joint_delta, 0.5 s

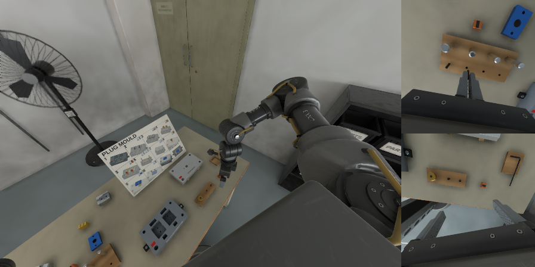R joints 91 44 -124 125 -61 -18 -60, 380 -300 147, 0 1 -100, 72 -69 0, 110. L joints 70 60 -121 129 -54 -37 -6, 270 361 70, 0 0 -100, 41 -91 0, 4. Torso joints 871. Base. Camera 123 -37 771, 65 -33 -69, -45 -89 0

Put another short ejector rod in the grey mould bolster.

R500501500501500499500500 L561268493536381520818496
